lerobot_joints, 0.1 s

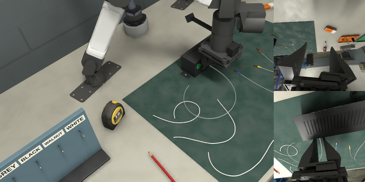R joints 29 31 81 69 86 40, 360 -87 49, -6 4 -100, 19 98 3, 20. L joints 5 -24 129 42 91 -19, 322 297 111, 54 -2 -84, 34 92 20, 75. Camera 672 -683 641, -51 47 -72, 77 62 -15
{"right_j1.pos": 29.3, "right_j2.pos": 31.2, "right_j3.pos": 81.4, "right_j4.pos": 68.9, "right_j5.pos": 86.2, "right_j6.pos": 40.2, "right_grip.pos": 26, "left_j1.pos": 4.6, "left_j2.pos": -24.2, "left_j3.pos": 129.1, "left_j4.pos": 42.4, "left_j5.pos": 91.3, "left_j6.pos": -19.3, "left_grip.pos": 100}

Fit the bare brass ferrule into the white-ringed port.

{"right_j1.pos": 28.8, "right_j2.pos": 28.5, "right_j3.pos": 81.4, "right_j4.pos": 68.8, "right_j5.pos": 86.2, "right_j6.pos": 38.5, "right_grip.pos": 26, "left_j1.pos": 4.6, "left_j2.pos": -24.2, "left_j3.pos": 129.1, "left_j4.pos": 42.4, "left_j5.pos": 91.3, "left_j6.pos": -19.3, "left_grip.pos": 100}
